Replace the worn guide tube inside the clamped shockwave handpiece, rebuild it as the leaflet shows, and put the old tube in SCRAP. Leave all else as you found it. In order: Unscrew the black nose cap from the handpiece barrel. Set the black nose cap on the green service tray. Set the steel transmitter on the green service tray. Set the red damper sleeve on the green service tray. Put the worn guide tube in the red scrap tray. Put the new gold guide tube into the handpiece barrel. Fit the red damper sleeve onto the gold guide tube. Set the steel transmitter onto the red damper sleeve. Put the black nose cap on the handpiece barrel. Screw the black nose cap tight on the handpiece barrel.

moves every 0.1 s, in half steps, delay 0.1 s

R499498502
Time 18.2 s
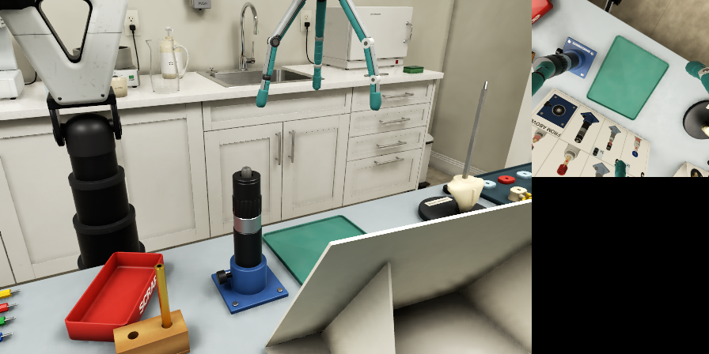C524 R524534404500600500592500540175t500404700i583548700m417548700e436461376

B500505500
B500517500
B499534500
B499548500
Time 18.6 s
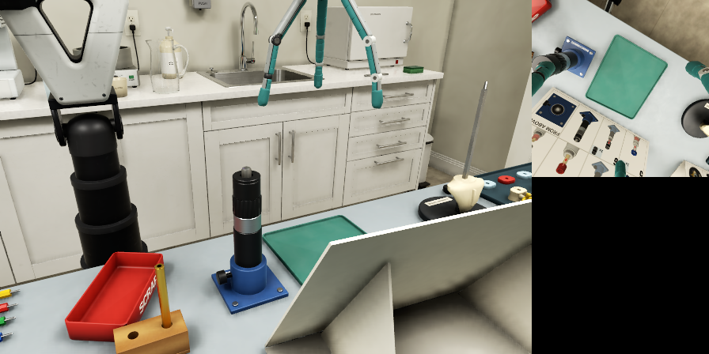C524 R527533406501600501592498540175t500404700i583548700m417548700e442462379

B499555500
B499553500
B499543500
B500527500
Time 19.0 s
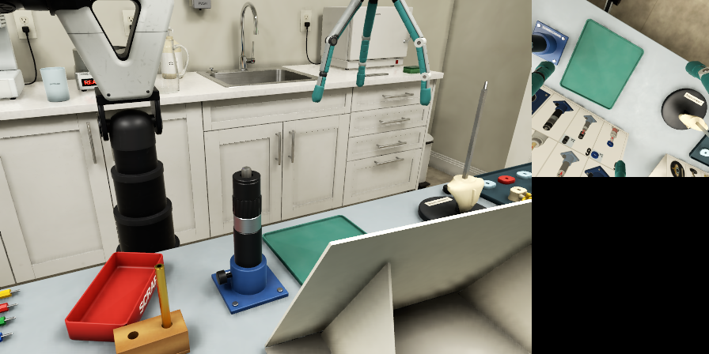C524 R551535418499600500592501540175t500404700i583548700m417548700e462462390

B500510500
hold
hold
hold
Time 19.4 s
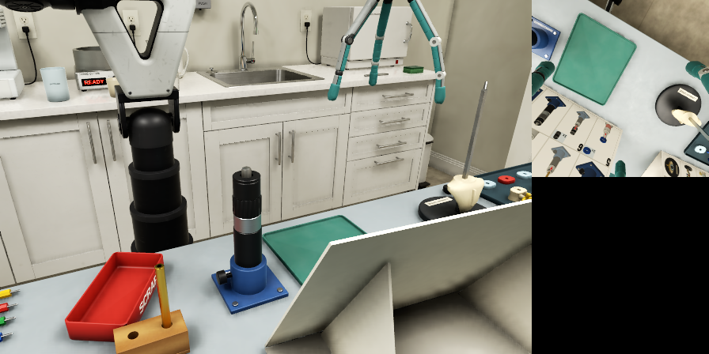C524 R550534417501600500592499540175t500404700i583548700m417548700e461461387

hold
hold
hold
hold
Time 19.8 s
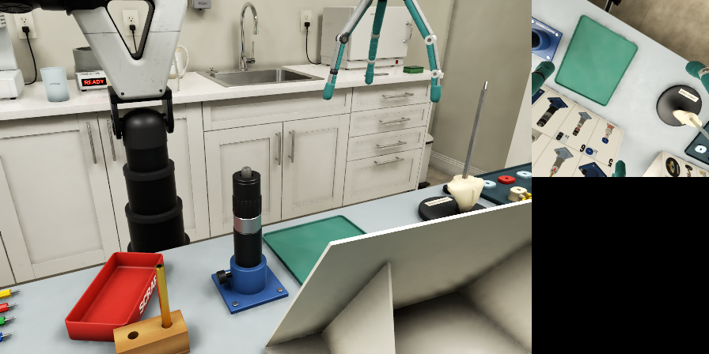C524 R551534417500600500592500540175t500404700i583548700m417548700e463461389

hold
hold
R493496499500502500500 B500500500
R474490487500514500500t500506500i495497500m505497500
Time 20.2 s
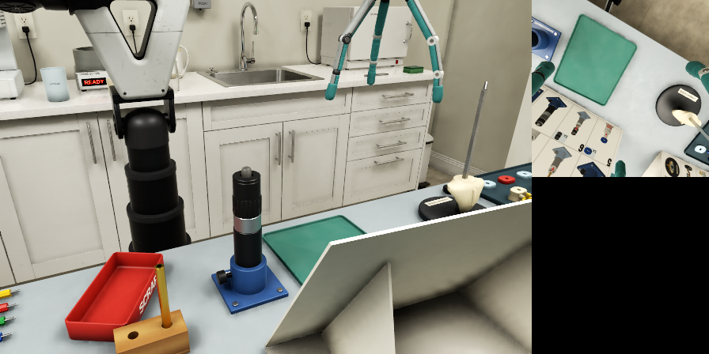C524 R551534417500600500592500540175t500404700i583548700m417548700e463461389

R451486471500530500500t500512500i490494500m510494500
R421488449500542500500t500511500i490494500m510494500
R398494433500546500500t500511500i491495500m509495500e409472416
R384504424500546500500t500511500i490495500m510495500e397476411
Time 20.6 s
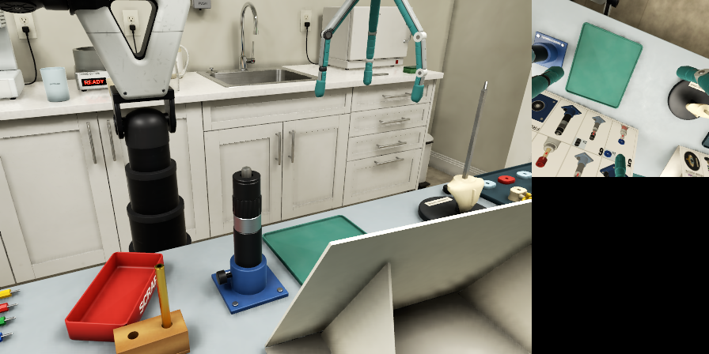C524 R541533411500600500598500521150t500419700i571541700m429541700e454458380

R381512424500546500500t500511500i491495500m509495500e390480416
R381520427502546501500t500511500i491494500m509494500e390488424
R384530427502546501500t500511500i491494500m509494500
R387538427500546503500t500511500i490494500m510495500
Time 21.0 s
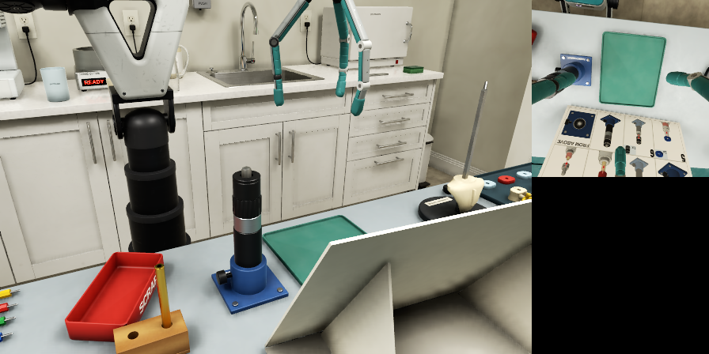C524 R521536398501600500600499494120t500434700i558533700m442533700e435455366

R390546429500546503500t500511500i490495500m510495500
R396558434500546503500t500511500i490495500m510494500e398514451
R404572440502546501500t500511500i490494500m510494500
R424590451500544500500t500512500i490494500m510494500
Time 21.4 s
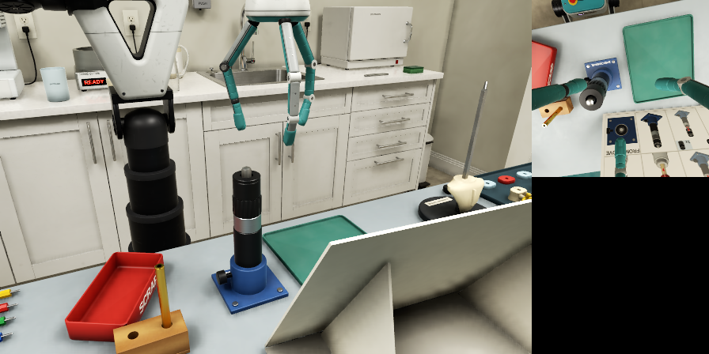C524 R503545386501600500595500468090t500450700i545526700m455526700e417457357

R445600466499538502500t500512500i490494500m510494500
R468594482499526502500t500512500i490494500m510494500
R487574494t500505500i491495500m509495500
R497544500t500505500i495497500m505497500e504522495
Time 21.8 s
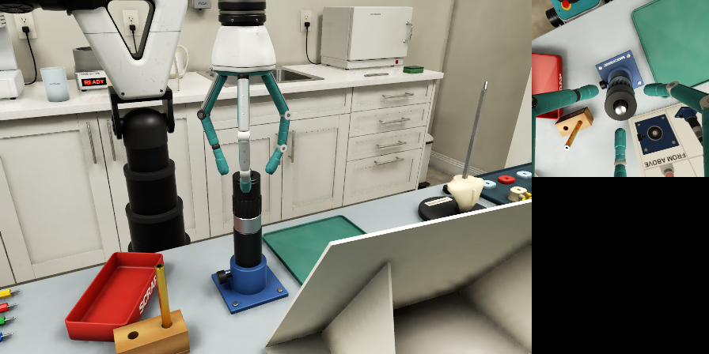C524 R495562381500600500587500451059t500464700i531518700m469518700e411464354

R502520504t500505499i496498499m504498499e501506498
Rt500514497i486492496m514492496
Rt500499500i499500500m501500500
Rt500495501
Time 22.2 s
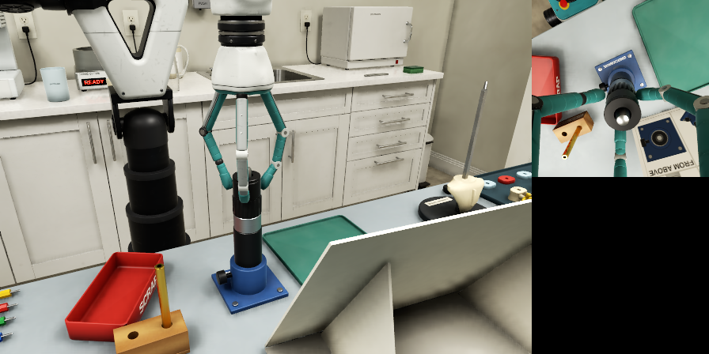C524 R496564381500600500587500451042t500473698i524514698m476514698e412465354

Ri506504502m494504502
Ri502501500m498501500
hold
R502496504
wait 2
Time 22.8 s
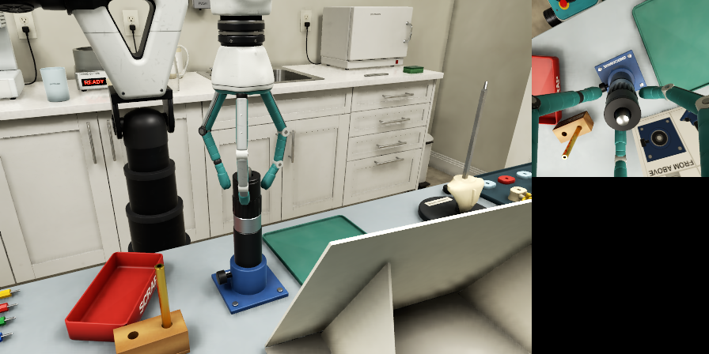C524 R496563381500600500587500451054t500467699i529517699m471517699e412465354

hold
Rt500503500i498499500m502499500
R502498501500498500500t500508500i493496500m507496500
R502498504500496500500t500501500i499499500m501499500
R502498504500496500500t500510498i487492497m513492497
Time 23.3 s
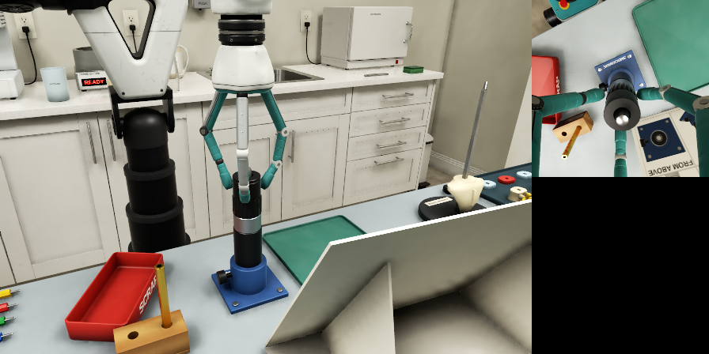C524 R496563381500600500588500452044t500472699i524514699m475514699e412465354

R500498503500496500500t500502500i499499500m501499500
R500498503500496500500t500503501i502501501m499501501
Rt500507498i488494497m512493497
Rt500523492i470483488m530483488
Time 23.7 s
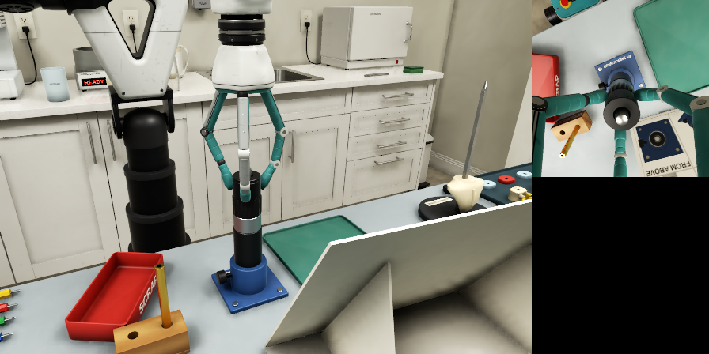C524 R496563381500600500589500454038t500477699i522513699m477514699e412465354

R502498504500498500500t500525491i467481486m534480486
R500498503500490500500
R502498501500456500500i466481486m534480486
R502496501500416500500t500524491i466481485m535480485
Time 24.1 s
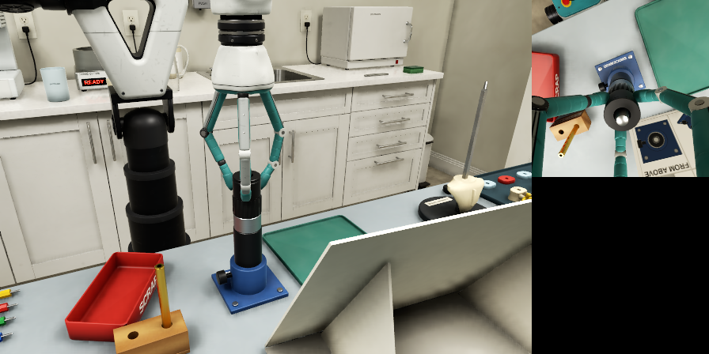C524 R496563381500600500594500466034t500479698i519514698m476511699e412465353

R500496500499384502500t500526490i465478484m538480483e494514495
R500496497497372500500t500529488i465472481m545482480
R503496497498368499500t500531488i467465480m551486478e495512496
R504496495498366499500t500530488i471462480m553490478
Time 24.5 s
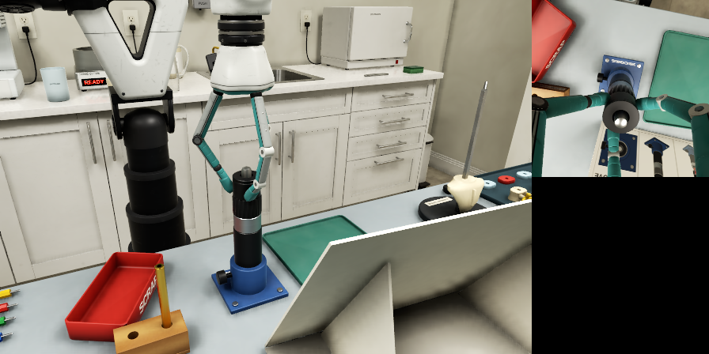C524 R495563381500600500596500527034t500479697i514518698m473505698e411468353

R505496497500366500500i470462480m553490478
R503496500500366500500t500532488i464465478m550486478e495512496
R501496506499366502500t500532487i455470476m544480478
R497496507499366502500i452474476m540476479
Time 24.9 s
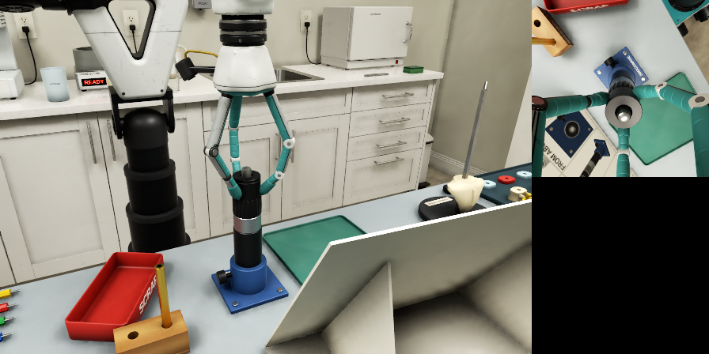C524 R497563380500600500550499587034t500479697i526509699m484515698e411470352

R497496507499366502500i451476476m538475479e497508497
R496496505500368500500m540476479e497510497
R496496505500368500500i452472475
R499496504498368499500m543478478
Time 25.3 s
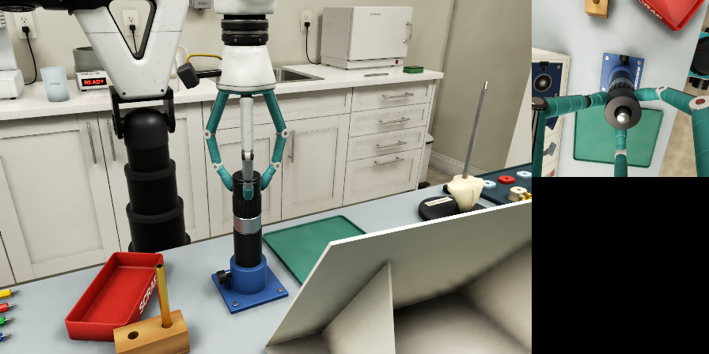C524 R497563381500600501466499594034t500479697i523512699m480512699e411472352

R499496504498366499500e497512497
R497496503498366499500
R497496503498366499500
R499496502497368500500e498506499
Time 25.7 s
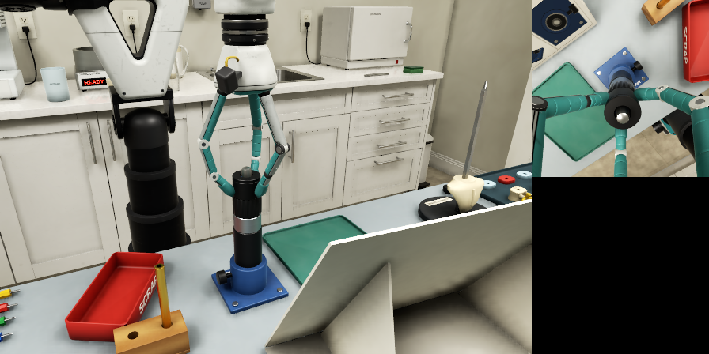C524 R497563381500600500415500552034t500479697i523511699m481512699e411474351

R499494502497368500500
R499494502500376500500
R500496500500410500500
hold
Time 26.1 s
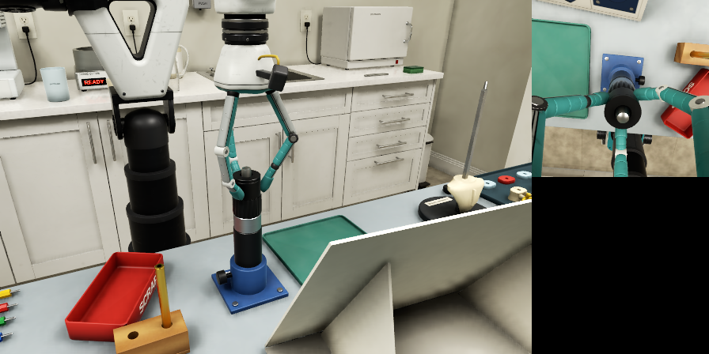C524 R497563381500600500401500485034t500479697i523511699m481512699e411476351

hold
hold
hold
R502498501500500500500
hold
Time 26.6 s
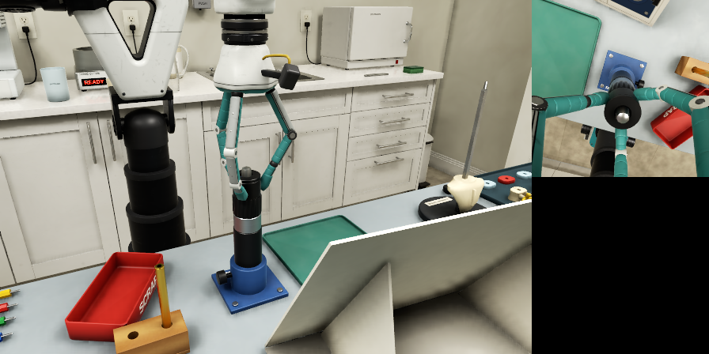C524 R497563382500600500403500477034t500479697i523511699m481512698e411476351

hold
hold
R500498503500500500500t501532488i453473475
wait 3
Rt501530489i454474477m540478480
R502496501500502500500t500515496i477487492m520489493
R501496498500504500500t500499500i500500501m500500501
R501496498500508500500i501500500m499501500
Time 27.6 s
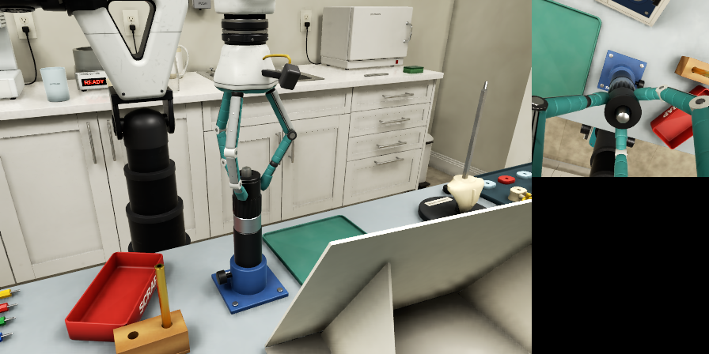C524 R497563382500600500403500477035t500478698i524512699m480512699e411476351

R501496498500510500500t500499500i501501500
R500498500500512500500t500499500i501501500m500501499
R502498501500520500500t500498500i503502500m499501500
R500498503498554499500t500497500i502501500m499501500
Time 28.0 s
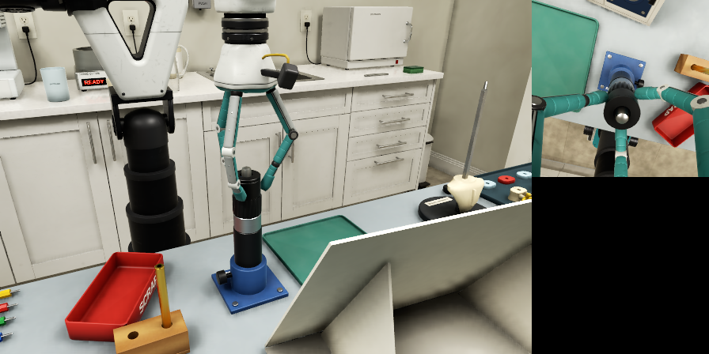C524 R497563381500600500401500485041t500475698i526513699m477515699e411476351

R500498503500594500500m499501499e497494500
R500498503500622500500t500500499m500500499
R500498503500634500500t500499500m498501500
R500500503500636500500t500497501i500501500m497501501e497494500
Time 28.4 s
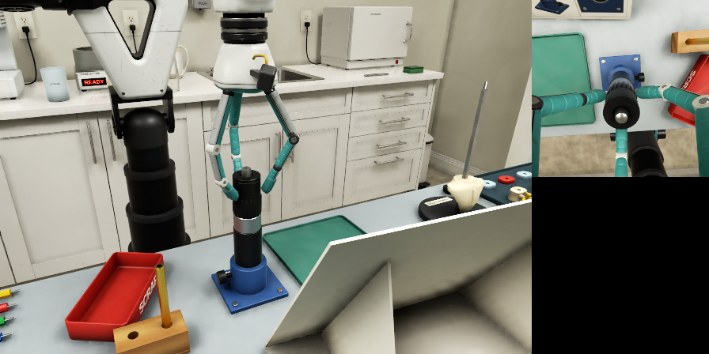C524 R497563381500600500410500543044t500473697i527514699m476515698e411475351

R500500503500638500500
R500498503500638500500t500497501i500501500e500484503
R502498504500638500500i500501500m499500500
R502498504500636500500
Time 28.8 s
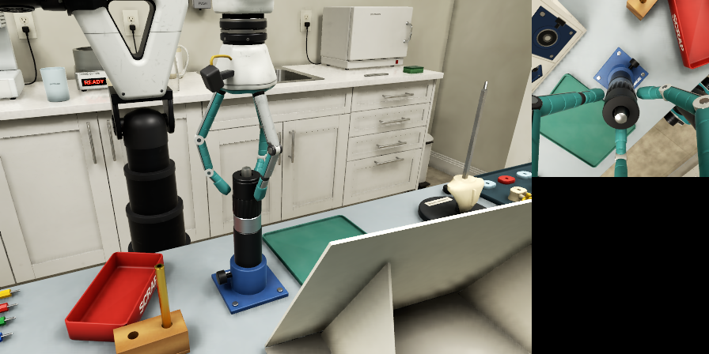C524 R496563381500600500459500591048t500469699i527515699m474516699e411473352

R500498503500636500500e503492503
R500498503500636500500
R500498503500638500500e500486503
R500500503502638501500
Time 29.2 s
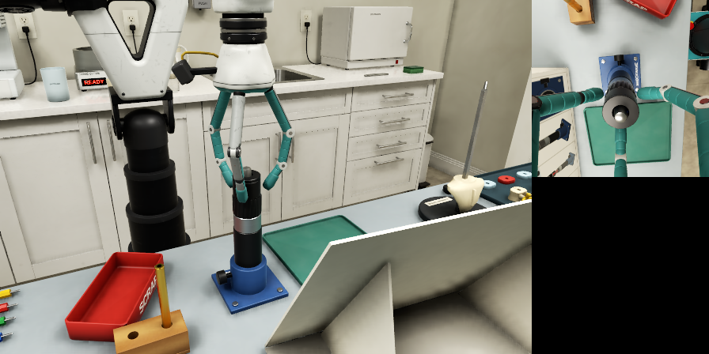C524 R496563381501600500536500593049t500469699i527515699m473516699e411471352

R500500503502638501500
R500498503500638500500e500486503
R500498503500636500500
R500498503500636500500
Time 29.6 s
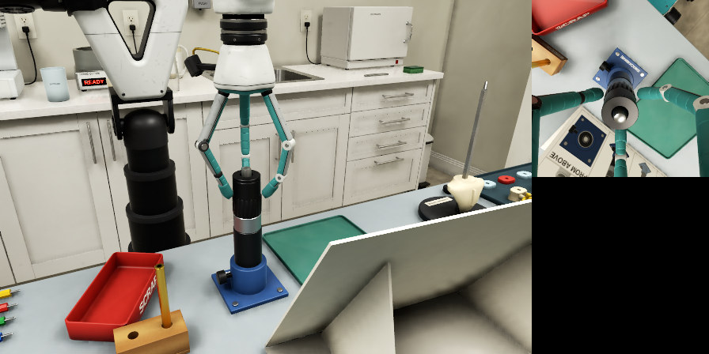C524 R496563381500600500592500539049t500469699i527515699m473516699e412469353

R502500504500636500500e502484504
R502498501500638500500
R500498503500638500500
R500498503500638500500e497484503
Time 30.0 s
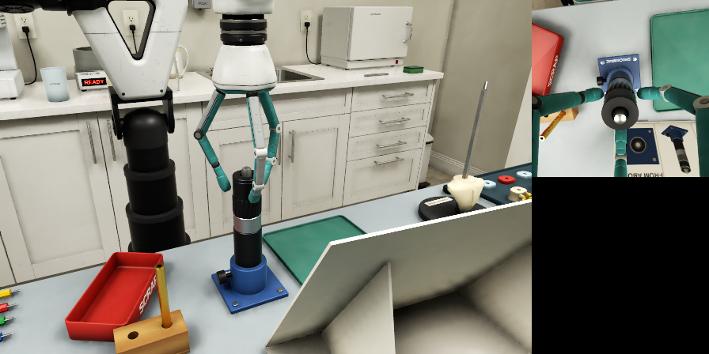C524 R496563381500600500592500462049t500469699i527515699m473516699e412466353

R500500503500638500500
R500498503500638500500
R502498504500636500500e501480506
R500498503500636500500
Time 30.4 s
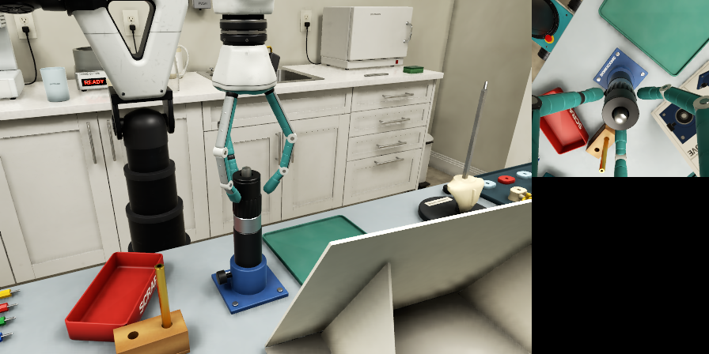C524 R496563381500600500528500404049t500469699i527515699m473516699e413464354

R500498503500630500500
R500498503500594500500
hold
hold
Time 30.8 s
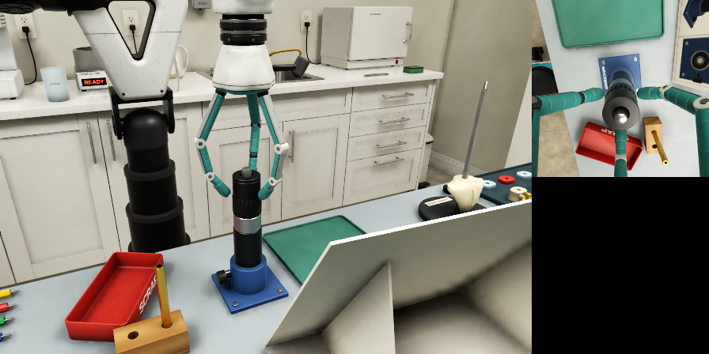C524 R496563381500600500469500405049t500469699i527515699m473516699e413461355

R500498503500504500500
hold
hold
R500498503500496500500t500504500i496498500m504497500
R502498501500494500500
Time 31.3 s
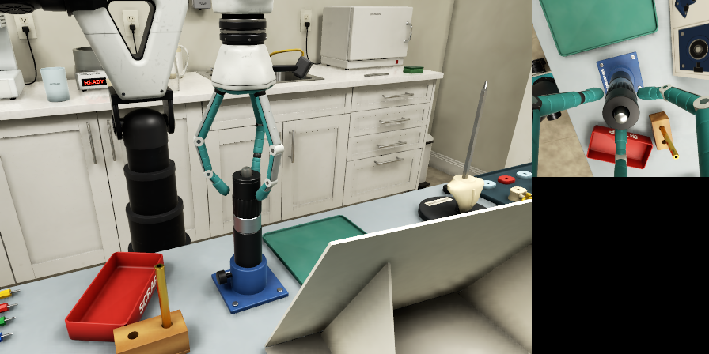C524 R496563381500600500468500405047t500470699i526515699m474515699e413461355

R502500501500492500500t500504500i496498500m504497500
R502498501500492500500t500504500i496498500m504498500
R502498504500490500500t500504500i496498500m503498500
R502498504498482499500t500505499i492496498m508496498
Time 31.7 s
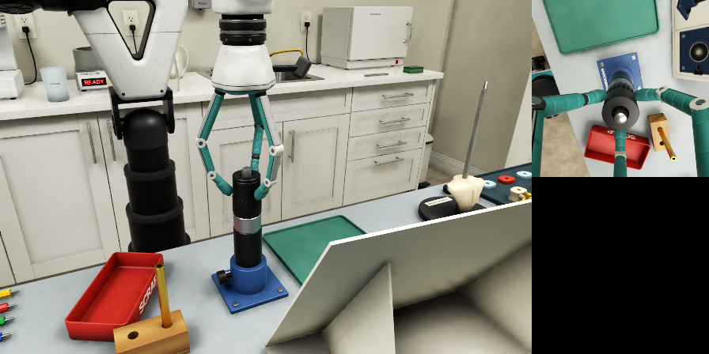C524 R496563381500600501472501404038t500474699i522513700m478513700e413461355

R502498504498448499500t500519494i475485490m526485490e498504499
R500498503498408499500t500532488i460475480m542477480
R500498503499378502500t500533487i458474479m544476478
R500496503499366502500i460474479e495518493
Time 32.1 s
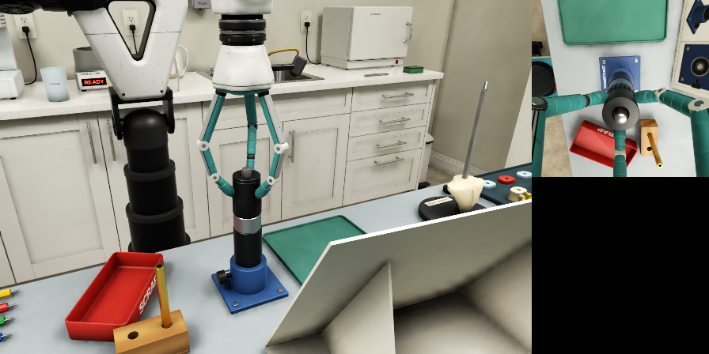C524 R496563381501600500515500401034t500477698i520513699m479511699e413463354

R500496503499364502500t500530488i460474480m543477479
R502496501500364500500
R502496501500364500500t500531488i460474479e491518492
R502496501500362500500
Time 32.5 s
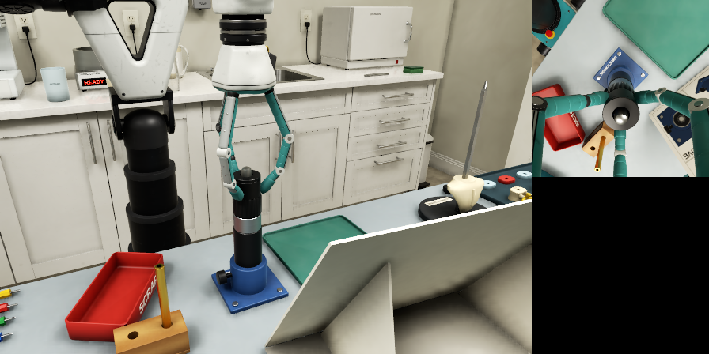C524 R496563381500600500580500441034t500477698i520513699m479511699e412466353

R502496501500362500500i459473478m544477477e495510496
R502496501500362500500
R503496503500364500500
R502496504499364502500t500533487i457473477m544476477
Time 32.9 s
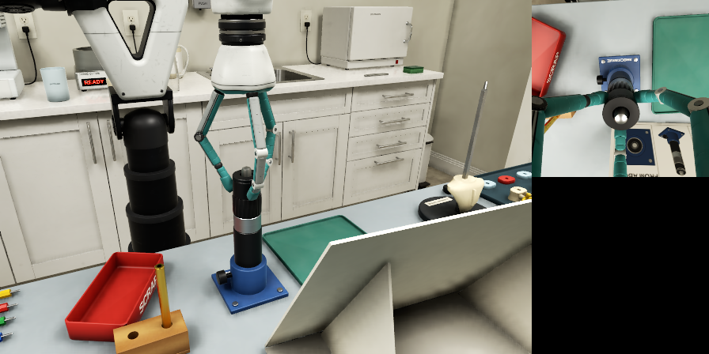C524 R496563381501600500599499516034t500477698i520512699m480512699e411469353

R502496504499362502500e500514497
R502496504499362502500i456473477m545476477
R502494504500362500500
R502494504500362500500e497510497
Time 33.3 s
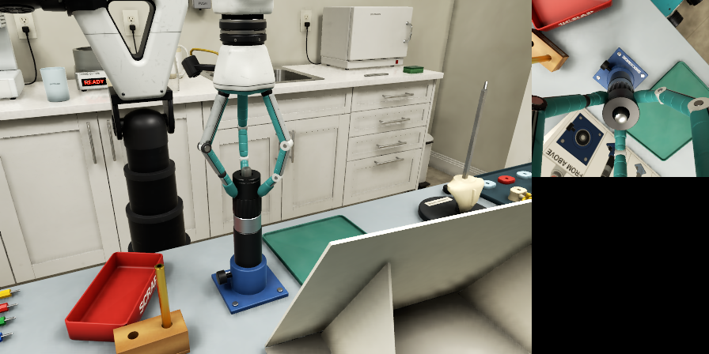C524 R496563381500600500566500575034t500477698i520512699m480512699e411471352

R502496504500362500500
R502494504498362499500
R502494504498364499500e497510497
R502494504498364499500
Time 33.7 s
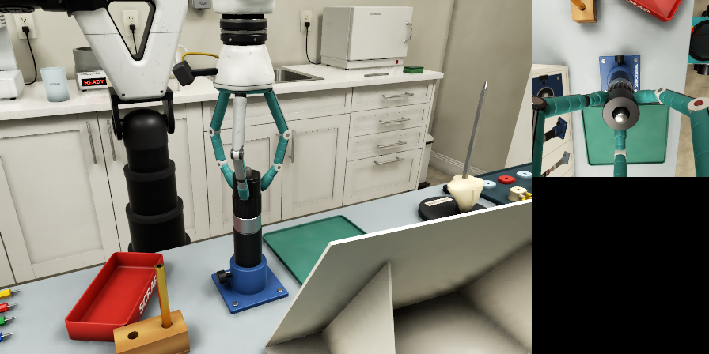C524 R496563381500600500492500600034t500477698i520512699m480512699e411473352

R502494504498362499500
R502494504500362500500i457472477e498506499
R500494503500362500500
R500494503498362499500
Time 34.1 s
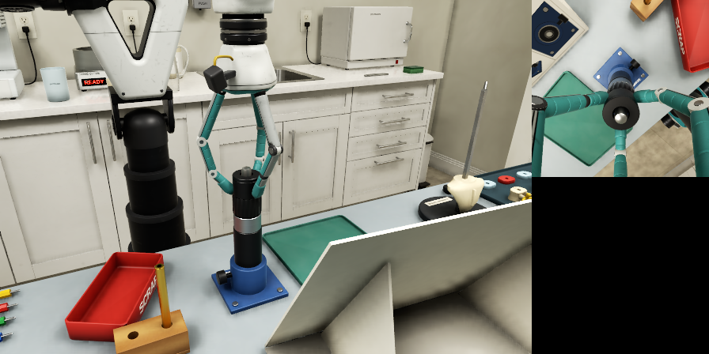C524 R496563381500600501423500564034t500477698i520512699m480512699e411475351

R499494504498362499500
R499494504498370499500e497508497
R500494503500408500500
R500494503500450500500
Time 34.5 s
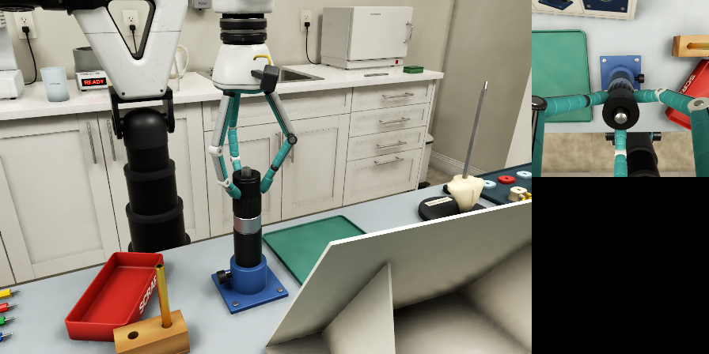C524 R496563381500600500401500486034t500477698i521512699m480512699e411476351

hold
hold
hold
hold
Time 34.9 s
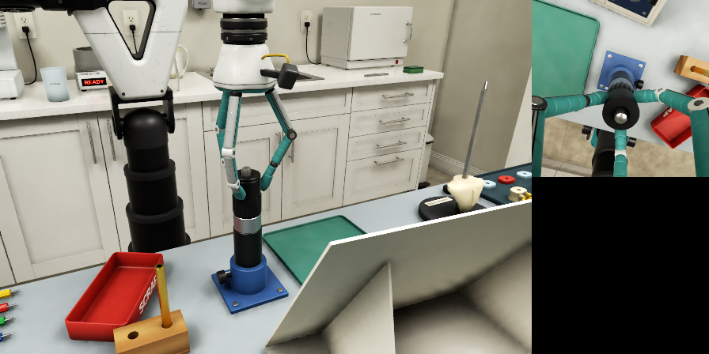C524 R496563381500600500402500479034t500477698i520512699m480512699e411476351

R500494503500502500500t500517495i477485491m524488491
R500494503500506500500t500501500i500500501m500500501
R500496503500512500500t500499500i501500500m499500500
R500496503500522500500t500499500i501501500m499501500
R500498503500556500500t500499499i501501499m499500499
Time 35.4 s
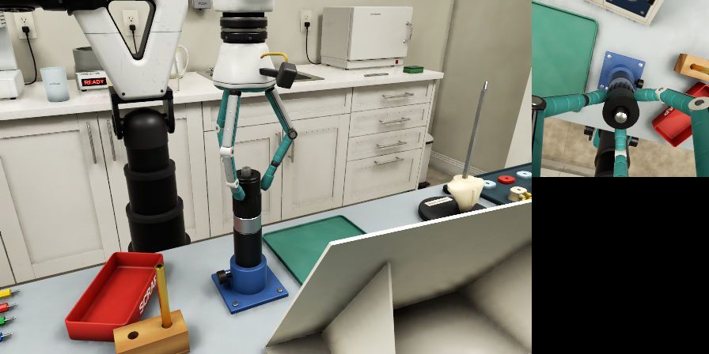C524 R496563381500600500401500485039t500475698i523513700m478513700e411476351

R500498503500594500500t500498499i501501499m498501499e497494500
R500500503500622500500t500497500i502502500m497501500
R500500503500634500500m498501500
R500500503500636500500i502501500m498501500e503490503
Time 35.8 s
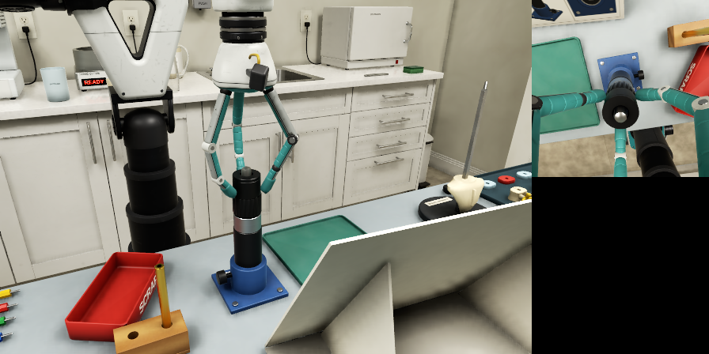C524 R496563381500600500410500544045t500472698i525515699m475514699e411475351

R500498503500638500500t500498501m498501500
R502498504500638500500t500498501i502500500
R502498504500638500500t500498501e499488502
R502498501500638500500
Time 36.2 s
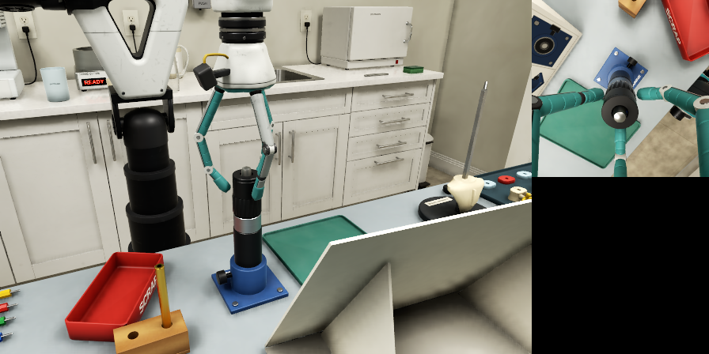C524 R496563381501600500469500595048t500469699i527515699m474515699e411473351

R502498501502638501500
R500498503502638501500e505488504
R500498503502638501500
R500498503499638502500
